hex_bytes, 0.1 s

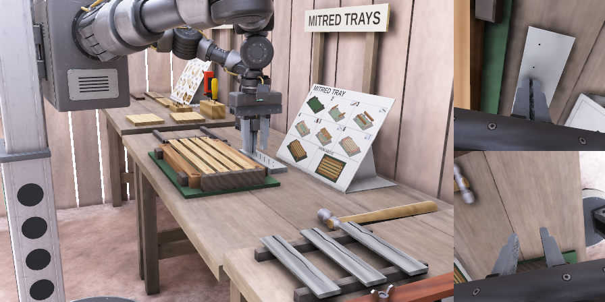R 65 247 975, 0 100 0, -94 0 -33, 32. L 89 397 1505, 0 100 0, 93 0 37, 3. Base. Camera 434, 0 26 97, 100 0 0

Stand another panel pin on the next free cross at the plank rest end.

800800800800800800B587FC800799800800800FFF800800800
